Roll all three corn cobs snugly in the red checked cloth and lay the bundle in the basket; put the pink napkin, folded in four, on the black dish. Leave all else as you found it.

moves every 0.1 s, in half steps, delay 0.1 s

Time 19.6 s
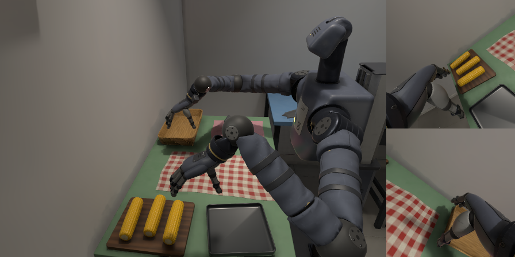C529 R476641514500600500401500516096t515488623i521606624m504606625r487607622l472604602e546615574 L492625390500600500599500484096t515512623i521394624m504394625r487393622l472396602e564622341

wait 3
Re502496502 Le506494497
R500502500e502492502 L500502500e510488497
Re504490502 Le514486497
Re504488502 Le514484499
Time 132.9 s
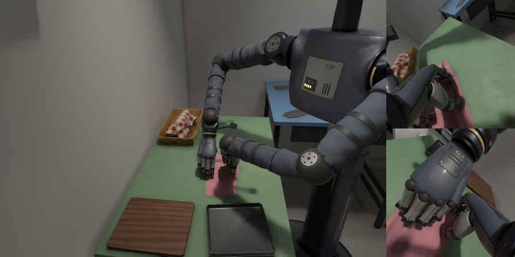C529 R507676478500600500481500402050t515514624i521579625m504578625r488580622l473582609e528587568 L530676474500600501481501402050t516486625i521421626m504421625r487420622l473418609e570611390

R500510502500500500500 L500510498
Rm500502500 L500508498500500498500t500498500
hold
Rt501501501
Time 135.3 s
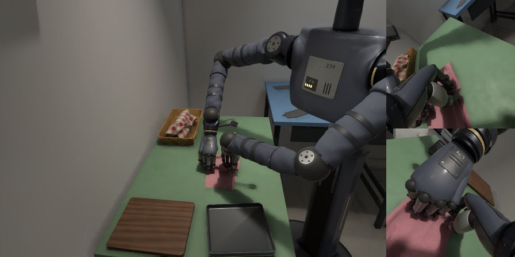C529 R508676484499600498481498402008t515535624i521558625m504556625r487548622l472553610e529583571 L532676480500600501481501402009t514475624i521451625m504450626r487451622l472447609e571612395

Rt500504500i500496500m500495500 Lt501489498i499502499m500501499
Rt500504500i500496500m500495500 L500506496t502485497i499505498m500502498
Rt500504500i500496500m500495500 L500504498
R500496502t500504500i500495500m500495500 L500494498
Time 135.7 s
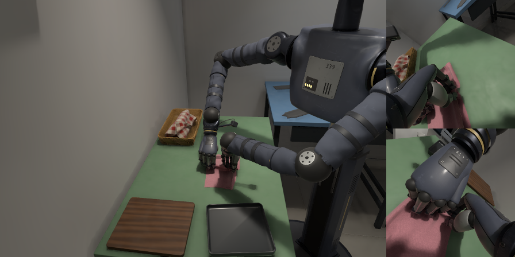C529 R508676483499600498481498402000t515538624i521555625m504551625r487547622l473549610e529583571 L532676479500600501481501402003t514469624i521451625m504450625r487453621l472451609e571613395

R500484504t500505500i500495500 L500482498t501490498
R498468502t500506500i500494499 L500468500i500505498m500503499
R500458500t500508499i500493498 L500458500
R500460498t500506499i500496499 L500460500t501491498
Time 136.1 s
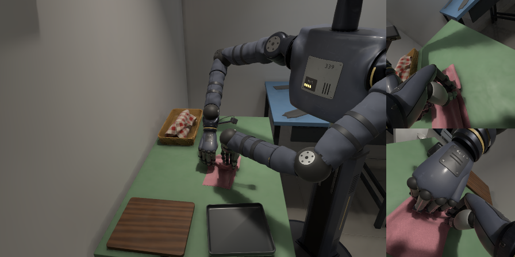C529 R508670484499600499481498402000t515539626i522552626m504549626r487547622l473549610e530579573 L531670479500600501481501402000t515467624i521452625m504451625r487453621l472451609e570611393

R500468500t501510497i499493498m501496498 L500468500i500506498m501503499
R502482500t501515495i498491497m501494498 L500482500
Lm501504499
Rm500495497 Lt501490497i499507497
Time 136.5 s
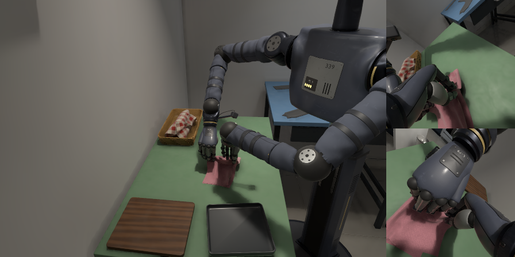C529 R508666484499600499481499402000t515539626i521552626m504549627r487547622l473549610e530577574 L531665479500600501481501402000t515467624i522452625m504451625r487453621l472451609e569609392

Rm500495497 Lm500505498
R500496498 L502496498
R499472494 L501472494
R499442490500498500500i500491497 L499444490500498500500
R501422486 L501424488
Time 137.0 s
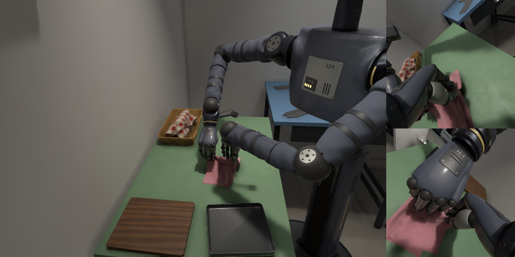C529 R508663484499600499481499402000t514539626i521552626m503549626r487547622l473549610e530576574 L532663479500600501481501402000t515467624i522452625m504452626r487453621l472451609e568608391

R502416484 L503416486
R502414480 L500414482500498500500e474442466
R501416474500498498500 L502418476e478438460
R501434448502494498500 L503434453500496498500e499458448
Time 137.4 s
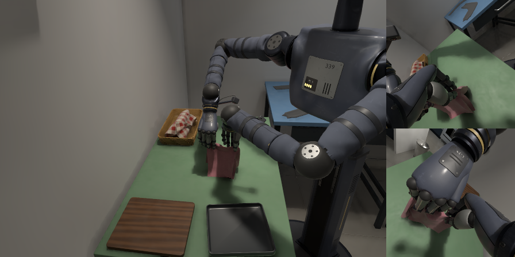C529 R509645480499600499482498402000t515539626i522551626m503549626r487547622l473549610e531569576 L532645476500600502482501402000t515467624i522452625m504452626r487453621l472451609e565599384

R502454421504490500500 L503454427502492498500
R502476399504490500500e432562425 L502476407502490498500
R503492389502490500500 L504494399502488498500
R504500385502490500500 L505502397502488500500e559510428
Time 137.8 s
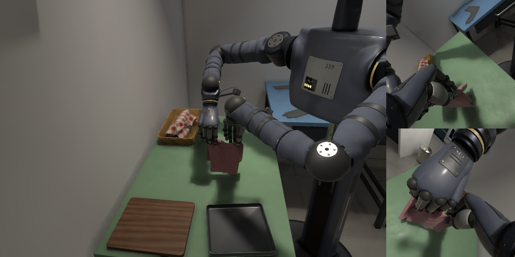C529 R509634465500600500488500401000t515539626i522551626m503549626r487547622l473549610e522578567 L532634462500600502488502401000t515467624i522452625m504452626r487453621l472451609e568593370

R505500389502490500500 L506502399500490500500e563510431
R505500391502488500500 L506502399500490500500e560500438
R505506395502490500500 L504506403500490498500e560496441
R502520407504494502500 L503522413502492498500e556502456
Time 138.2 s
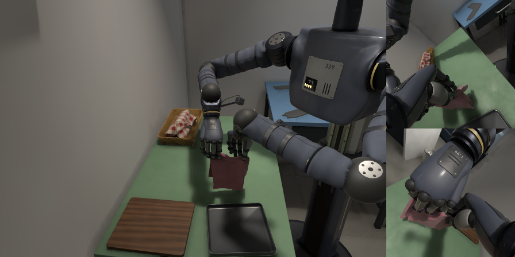C529 R510635440501600502496502400000t515539626i522551626m503549626r487547622l473549610e509590542 L534635439500600503496503400000t515467624i522452625m504452626r487453621l472451609e582594355

R500536424506496501500 L501538428506496499500e551512469
R499546436506498499500 L500548438508500499500
R500550442506500501500 L500552442508500499500
R500552444508500501500 L500552442508500499500
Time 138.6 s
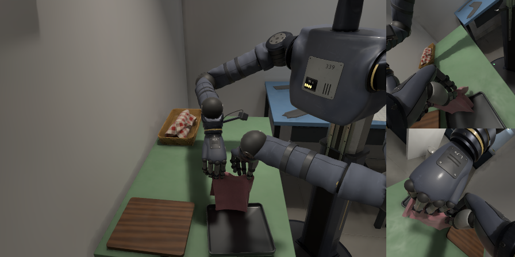C529 R511642422501600507500507400000t515539626i522551626m503549626r487547622l473549610e506596522 L534642422500600508500508400000t515467624i522452625m504452626r487453621l472451609e593596347

R500552442510500501500 L500552442510500501500
R500550442510500501500 L500552442510500501500
R500550442510500501500 L500552442510500499500
R498550442510500501500 L498552442510500499500
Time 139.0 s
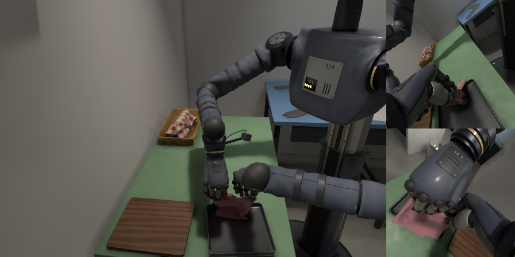C529 R511653410500599515500515401000t515539626i522551626m503549626r487547622l473549610e507601506 L534653410500599515500515401000t515467624i522452625m504452626r487453621l472451609e601601346

R498550444510500501500 L498552444510500501500
R500550444510500501500 L498550444510500501500
R500548444508500501500 L500548446508500499500
R499540452508500501500 L501540454508500499500
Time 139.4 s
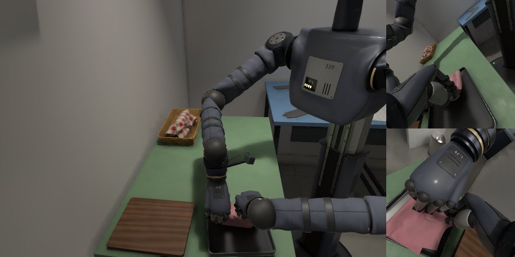C529 R510664397501597523500523403000t515539626i522551626m503549626r487547622l473549610e512603488 L534665397500597523500523403000t515467624i522452625m504452626r487453621l472451609e605605347

R500530460506502501500 L500532460508500501500
R500524464506502501500 L500526464506500501500
R501522470506500501500 L499522470506500499500e488500505
R500512482 L498512482
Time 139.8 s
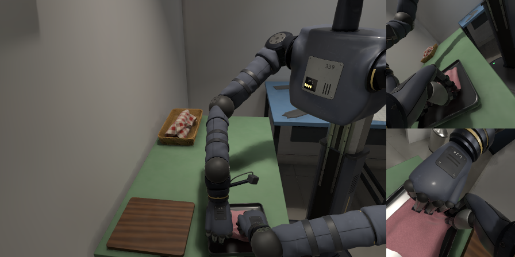C529 R510672388501596529499529404000t515539626i522551626m503549626r487547622l473549610e518603474 L534672388500596529500529404000t515467624i522453625m504452626r487453621l472451609e604608349

hold
L502504500t501488497
hold
hold
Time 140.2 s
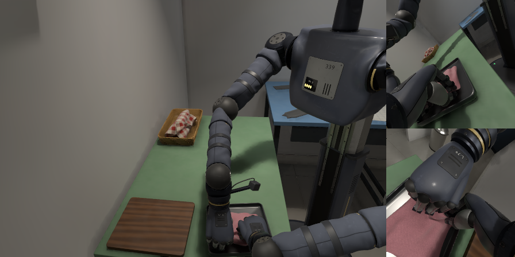C529 R510673386500595531499531405000t515539626i522551626m503548626r487547622l473549610e520603470 L534674386500595531500531405001t515468624i522453625m504452625r487453621l472451609e603607350

Rt501514495 Li498506498m500503499
Rt501508496i499497498m501500498r500504500l498504500 L500502500t500492498i499500500m500499500r500496501l499496500
Rt500498498i499506500m500511500r500509500l499509500 Lt500499499i500490501m500490500r500489501l499490501
Rt500491499i499512501m501513500r499520502l499516501 Lt500503500i500487501m500485500r500485501l500481501
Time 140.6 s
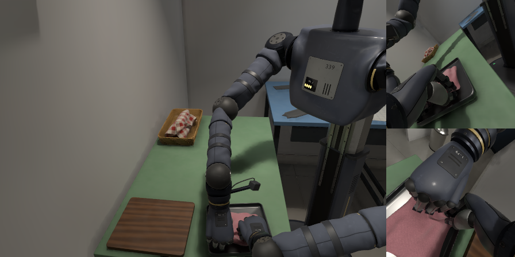C529 R510673386500595531499531405000t515538625i522551626m504548626r487548622l473550610e520603470 L534674385500595531500531405001t515468625i521453625m504451626r487452621l472450609e603607350

Rt501490500i500516500m500516501r500514500l500515500 Lt500505500i500483500m500486500r501489500l501486500
Rt501491500m500509499r500509499l501508499 Lm500491500r500492499
Rt500496500i500506499l501504499 Li500494500r500495499l501498499
Rt500499500m500505500 Lt500502500
